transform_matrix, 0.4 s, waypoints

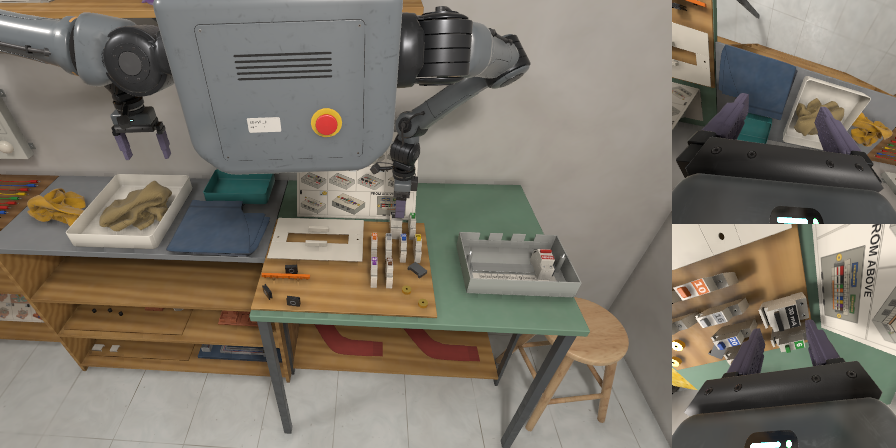R 372 -274 114, 1 0 -100, 99 -17 1, 58. L 310 436 378, 0 0 -100, 0 100 0, 94. Base. Camera -668 -65 926, 77 0 -64, -2 -100 -3
right matrix: 0.170 0.985 0.005 0.372 0.985 -0.170 -0.003 -0.274 -0.002 0.006 -1.000 0.114; gripper: 0.058
left matrix: -1.000 -0.001 0.000 0.310 -0.001 1.000 0.001 0.436 0.000 0.001 -1.000 0.378; gripper: 0.094
base: 0.000 0.000 0.000

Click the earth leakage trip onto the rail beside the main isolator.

right matrix: 0.107 0.994 0.007 0.377 0.994 -0.107 -0.002 -0.267 -0.002 0.007 -1.000 0.114
left matrix: -1.000 0.000 0.000 0.310 0.000 1.000 0.000 0.436 0.000 0.000 -1.000 0.378
